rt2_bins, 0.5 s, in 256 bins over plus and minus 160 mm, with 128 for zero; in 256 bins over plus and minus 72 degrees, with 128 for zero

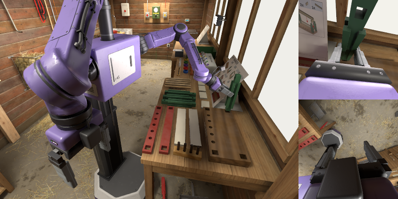R 367 -459 328, 0 0 -100, 0 -100 0, 94. L 627 342 175, 83 25 -50, 29 -96 0, 39. Base. Camera 604 -593 638, -42 74 -53, 88 48 -2

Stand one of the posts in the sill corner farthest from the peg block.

0 128 128 128 128 128 128 0 128 128 117 128 128 128 175 128 128 128
